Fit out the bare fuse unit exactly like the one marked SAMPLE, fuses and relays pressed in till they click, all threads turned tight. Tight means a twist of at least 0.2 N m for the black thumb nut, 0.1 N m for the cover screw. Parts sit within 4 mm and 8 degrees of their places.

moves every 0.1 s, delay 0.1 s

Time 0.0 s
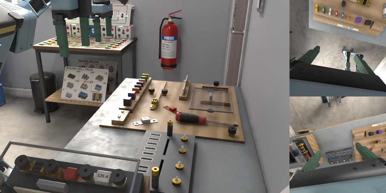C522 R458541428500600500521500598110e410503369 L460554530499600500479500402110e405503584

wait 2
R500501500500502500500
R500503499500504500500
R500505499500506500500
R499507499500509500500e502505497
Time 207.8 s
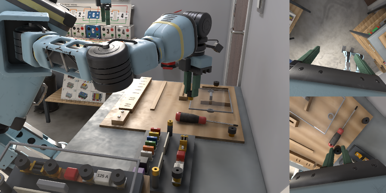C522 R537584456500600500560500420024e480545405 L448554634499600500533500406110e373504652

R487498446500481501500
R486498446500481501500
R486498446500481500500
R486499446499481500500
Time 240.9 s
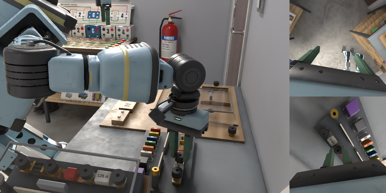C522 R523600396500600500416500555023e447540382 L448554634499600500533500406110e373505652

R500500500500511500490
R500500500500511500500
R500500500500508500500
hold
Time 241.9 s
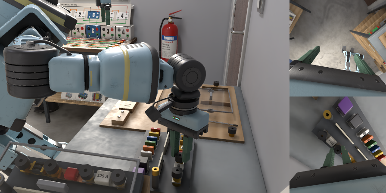C522 R523600396500600500426500567022e447540382 L448554634499600500533500406110e373505652

hold
hold
hold
R500499500
R500492500
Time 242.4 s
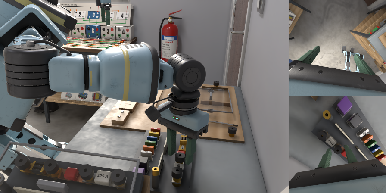C522 R523600396500600500427500568042e447540382 L448554634499600500533500406110e373505652

R500485500500499500500
R500480500500492500500
R500480500500483500500
R500487500500467500500
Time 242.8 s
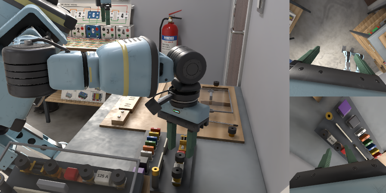C522 R523595396500600500424500565042e447539382 L448554634499600500533500406110e373505652

R500495500500453500500
R500500500500446500500
R500500500500445500500
R500500500500445500500
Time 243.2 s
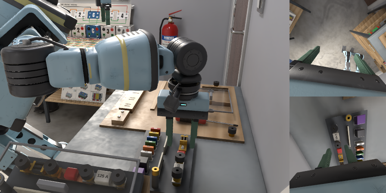C522 R523591396500600501400500507042e447539382 L448554634499600500533500406110e373505652

R500500500500445500500
R500501500500444499500e500503499
R500501500500444499500
R500500500499445500500
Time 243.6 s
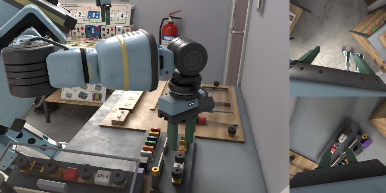C522 R523591396500600501427501431042e447540382 L448554634499600500533500406110e373505652

R500500500499445500500
R500500500500445500500
R500500500500445500500
R500500500500445500500
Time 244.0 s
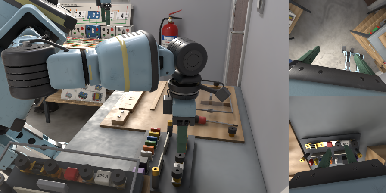C522 R523591396500600501501501400042e447540382 L448554634499600500533500406110e373505652

R500500500500444500500
R500500500500445500500
R500500500500445500500
R500500500500445500500
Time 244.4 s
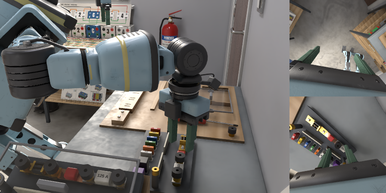C522 R523591396500600501574501433042e447540382 L448554634499600500533500406110e373505652

R500500500500445500500
R500499500500444500500
R501500502500447500500
R507500510500461500500
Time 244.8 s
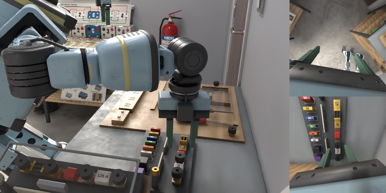C522 R523591396500600501599500510042e447540382 L448554634499600500533500406110e373505652

R515500520500475500500
R519500526500481500500
R519501528500482500500
R519500528499482500500e525521515
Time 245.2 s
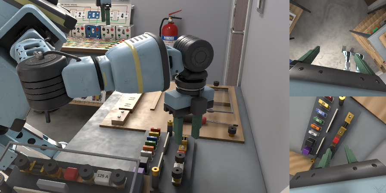C522 R529591403500600501585500553042e454548385 L448554634499600500533500406110e373505652

R519500527499482500500e526517517
R519499527500482500500
R519501528500481500500
R520501527500481500500
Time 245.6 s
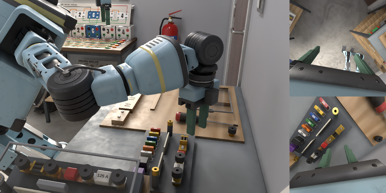C522 R537591416499600500567500575042e466556393 L448554634499600500533500406110e373505652

R521502526500482500500e524504521
R523502524500482500500e522500521
R524503522500482499500e523499522
R527505521500483499500e522497523
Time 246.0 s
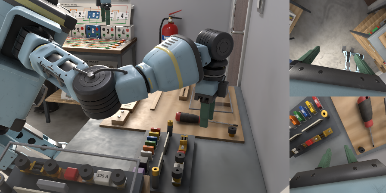C522 R546592427499600500543500590042e476559402 L448554634499600500533500406110e373505652

R530507520500485500500
R533508518499491500500
R534509516
R528508511500500499500
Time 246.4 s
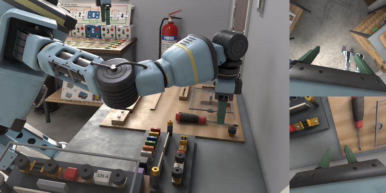C522 R558595436499600500523500597042e487558415 L448554634499600500533500406110e373505652

R520506506
R510504502
R503501501
hold
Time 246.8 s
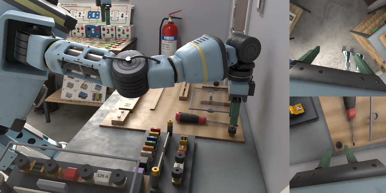C522 R567597439500600500523500597042e493556426 L448554634499600500533500406110e373505652

hold
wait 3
R502513501
R503524503
R502524503
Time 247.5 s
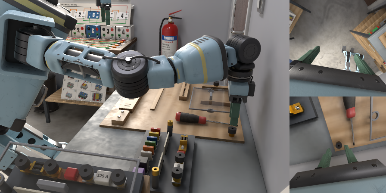C522 R568599440500600500523500597042e493557426 L448554634499600500533500406110e373505652

R501516501
R500508500
R500503500
hold
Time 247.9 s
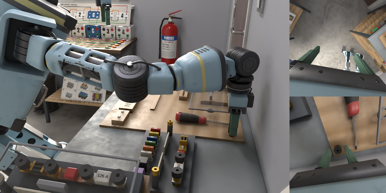C522 R568607440500600500523500597042e493560426 L448554634499600500533500406110e373505652

hold
R500500500500500500477
hold
hold
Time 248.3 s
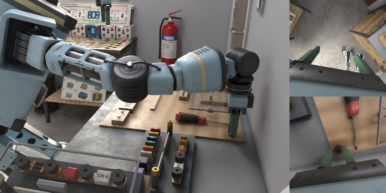C522 R568607440500600500523500597026e493560427 L448554634499600500533500406110e373505652

hold
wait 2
R500485500
R499469500
R496458496
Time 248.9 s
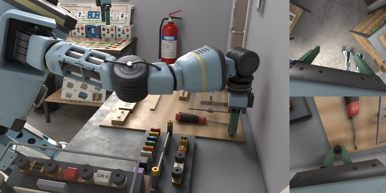C522 R568605440500600500523500597024e493559427 L448554634499600500533500406110e373505652

R490456489
R480465477500499500500e487486472
R471478466500497500500e476489458
R465489460500495501500e469493454
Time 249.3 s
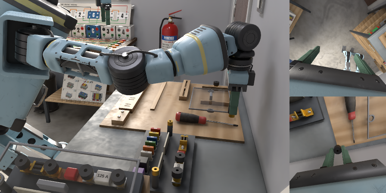C522 R564587435501600499522500597024e491552420 L448554635499600500533500406110e373505652

R462494461501494501500e466495456
R459496465501494501500
R456496470500494501500
R452499481500493501500
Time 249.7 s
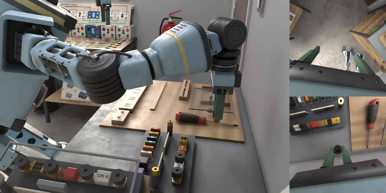C522 R548584419500600500515500599024e476550400 L448554634499600500533500406110e373505652

R451504492500493500500
R464517498500495500500
R480529500501496501500
R493530501
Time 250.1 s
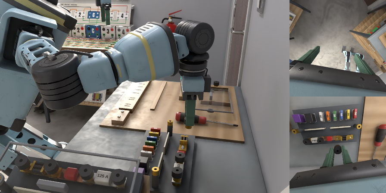C522 R529586413501600499506501600024e458547387 L448554634500600500533500406110e373505652

R499523500
R500512500
hold
hold
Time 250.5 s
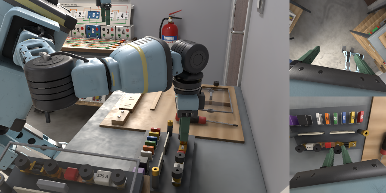C522 R527596413499600500503500600024e455547386 L448554634499600500533500406110e373505652

hold
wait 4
R501502500
R502503499
R501504499
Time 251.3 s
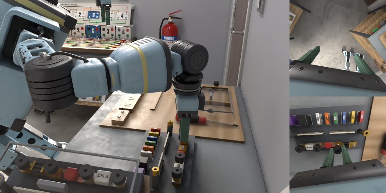C522 R527596413500600500503500600024e455547386 L448554634499600500533500406110e373505652

R500504500
R500505500
R500505500
R500505500
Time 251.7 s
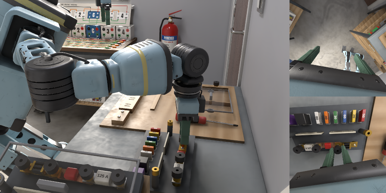C522 R528598413500600500503500600024e455547386 L448554634499600500533500406110e373505652

R500505500
R500506500
R500500500
hold
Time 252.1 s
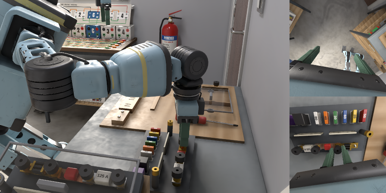C522 R527600413500600500503500600024e455547386 L448554635499600500533500406110e373505652

hold
hold
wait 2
R501500500500522500506
R501500500500544500500
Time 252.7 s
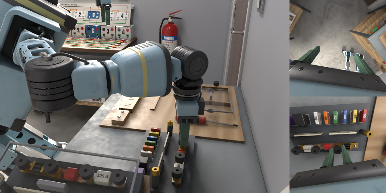C522 R527600413500600500503500600024e455547386 L448554634499600500533500406110e373505652

R501500500500552500500
R501500500500552500500
R501500500500553500500
R501500501500553500500
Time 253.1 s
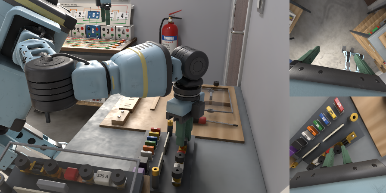C522 R527600413499600500568500574024e455548386 L448554634499600500533500406110e373505652

R501500501500553500500
R501500501500552500500
R501500501500552500500
R502500501500553500500
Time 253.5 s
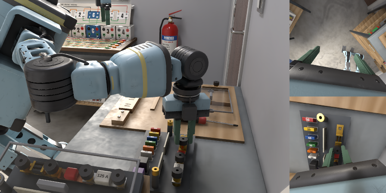C522 R527600413499600501600501503024e455548386 L448554634499600500533500406110e373505652

R502500501500553500500
R502500501500553500500
R502500501500553500500
R502500501500553500500
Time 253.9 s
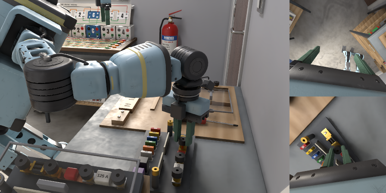C522 R527600413499600501573501431024e455548386 L448554634499600500533500406110e373505652

R503500501500552500500
R503500501500552499500
R503500500500553499500
R503500500500553499500
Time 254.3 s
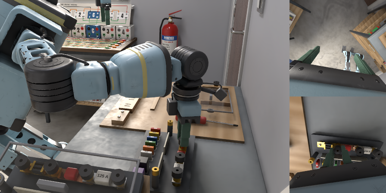C522 R527600413499600501503501400024e455548386 L448554634499600500533500406110e373505652

R503500500499553499500
R503500500499553499500
R503500500499553499500
R503500499499553499500
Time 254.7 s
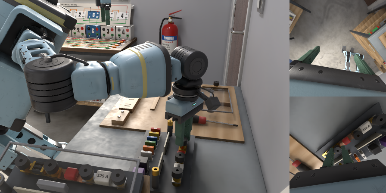C522 R527600413499600501431500428024e455548386 L448554634499600500533500406110e373505652

R502500499500552499500
R502500499500552499500
R502500499499553500500
R502500499499553500500
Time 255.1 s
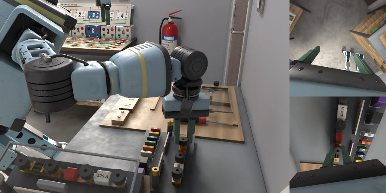C522 R527600413500600501400500498024e455548386 L448554635499600500533500406110e373505652

R502500499499553499500e501497500
R502500499500549499500
R501500499500531499500
hold
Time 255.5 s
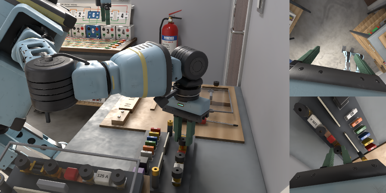C522 R527600413499600500427499568024e455547386 L448554635500600500533500406110e373504652

R501500499500502500500
hold
hold
R501500500500477500510
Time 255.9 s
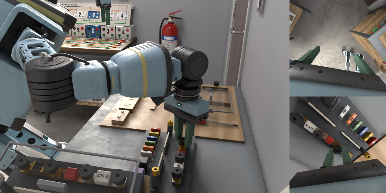C522 R527600413499600500434499576024e455548386 L448554635499600500533500406110e373504652

R501500500500454500500
R501500500500445500500
R500500500500445500500
R500500500500445500500
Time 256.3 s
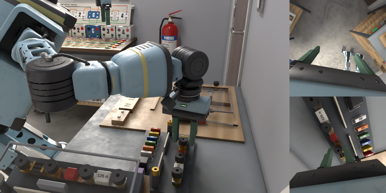C522 R528600413499600500405499531034e455548386 L448554634499600500533500406110e373504652

R500501500500445500500
R500501500500445500500
R500500500500445500500
R500499500500445500500
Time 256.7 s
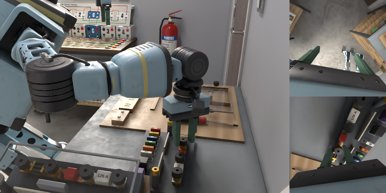C522 R528600413499600500412500452034e455548386 L448554634499600500533500406110e373504652

R500500500501445500500
R500500500501445500500
R500500500500445500500
R500500500500445500500
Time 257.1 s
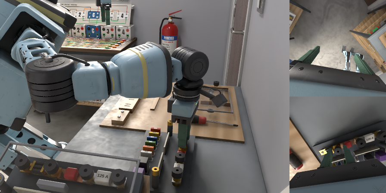C522 R528600413499600501476501403034e455548386 L448554634499600500533500406110e373504652

R500500500500445500500
R500500500500445500500
R500500500500445500500
R500500500500445500500
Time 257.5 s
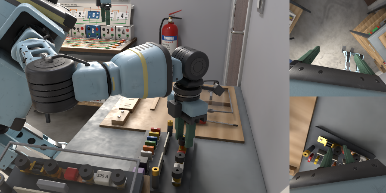C522 R528600413499600501555501416034e455548386 L448554634499600500533500406110e373504652

R500500500500445500500
R500500500500445500500
R500500500500445501500
R500500500500445501500
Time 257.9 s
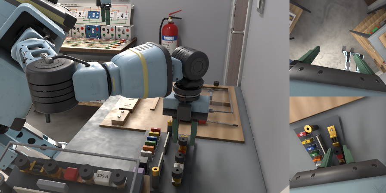C522 R528600413499600500599501484034e456548386 L448554634499600500533500406110e373504652

R500500500501445500500
R500500500501445500500
R500500500500446500500e500496499
R500500500500446500500
